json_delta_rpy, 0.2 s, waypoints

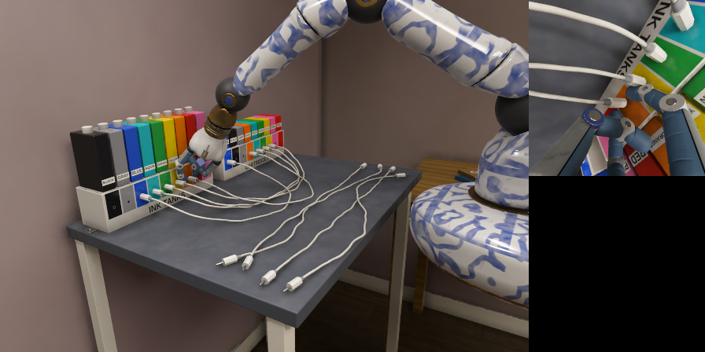R 727 172 56, 56 2 -83, 83 4 56, 34, tips 0 28 101, 21 9 147, -21 9 147. Base. Camera 36 803 352, 57 -76 -31, -81 -59 -4

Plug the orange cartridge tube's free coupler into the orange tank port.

{"arm": {"position": {"x": -0.2, "y": 0.2, "z": 0.0}, "grip": 0.23, "thumb": {"thumb_x": 0.0, "thumb_y": 0.0, "thumb_z": 1.9}, "index": {"index_x": -2.2, "index_y": 1.8, "index_z": 0.0}, "middle": {"middle_x": 0.2, "middle_y": 1.5, "middle_z": -0.1}}, "base": {"forward": -0.2, "left": 0.0, "turn_left": 0.0}}
